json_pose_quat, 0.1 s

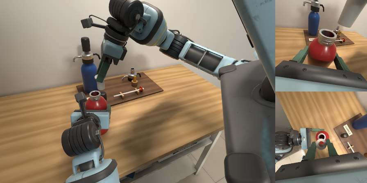R 561 -73 253, 32 22 -92, 55 -83 -1, 34. L 580 -61 111, 41 -84 -36, -90 -44 0, 79. Base. Camera 297 292 504, 28 -77 -58, -92 -38 6
{"right": {"position": [0.561, -0.073, 0.253], "rotation": [0.061, -0.938, -0.283, -0.191], "gripper": 0.034}, "left": {"position": [0.580, -0.061, 0.111], "rotation": [0.300, 0.698, -0.437, 0.481], "gripper": 0.079}, "base": [0.000, 0.000, 0.000]}

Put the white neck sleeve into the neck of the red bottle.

{"right": {"position": [0.576, -0.065, 0.248], "rotation": [0.060, -0.937, -0.283, -0.194], "gripper": 0.032}, "left": {"rotation": [0.301, 0.699, -0.437, 0.480], "gripper": 0.069}}
